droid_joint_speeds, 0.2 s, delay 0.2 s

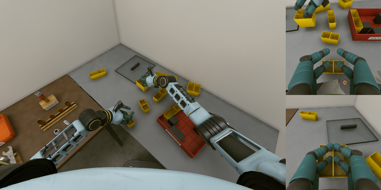R joints 37 6 -40 59 49 -35 61, 648 26 97, 57 59 -57, 72 -69 0, 0, tips 19 -6 131, 19 7 131, -19 7 131, -19 -8 131. L joints -16 38 -23 129 35 -50 77, 387 97 104, 48 -54 -69, -75 -66 0, 16, tips 19 16 131, 19 -16 131, -19 -16 131, -19 16 131. Torso joints 844. Base. Head 3 56. Camera 125 5 672, 56 3 -83, 5 -100 0

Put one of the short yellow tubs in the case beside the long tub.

[-0.60, 0.57, 0.19, 1.10, -0.10, -0.22, 0.32, 1.00, 0.000, 0.000, 0.000, 0.000, 0.000, 0.000, 0.000, 0.000, 0.000, 0.000, 0.000, 0.000, 0.00, 0.00, 0.00, 0.00, 0.01, 0.00, 0.00, 0.86, 0.000, 0.000, 0.000, 0.000, 0.000, 0.000, 0.000, 0.000, 0.000, 0.000, 0.000, 0.000, 0.000, 0.000, 0.000, 0.00, 0.00, 0.00]
